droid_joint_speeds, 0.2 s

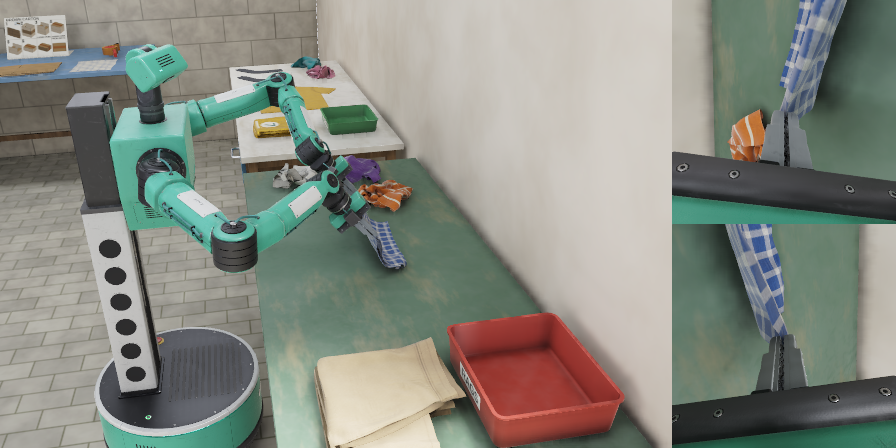R joints 81 65 -83 117 -128 68 -31, 641 -326 126, 65 -1 -76, 76 0 65, 2. L joints 103 12 -108 101 57 -74 8, 648 -39 126, 66 0 -75, -75 1 -66, 2. Torso joints 547. Base. Camera 289 -1908 968, 14 88 -45, 98 -17 -3

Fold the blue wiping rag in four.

[-0.17, 0.14, -0.05, 0.28, -0.38, -0.09, 0.26, 0.99, -0.01, -0.04, -0.16, 0.23, -0.23, -0.05, 0.36, 0.99, -0.006, 0.000, 0.000, 0.00]
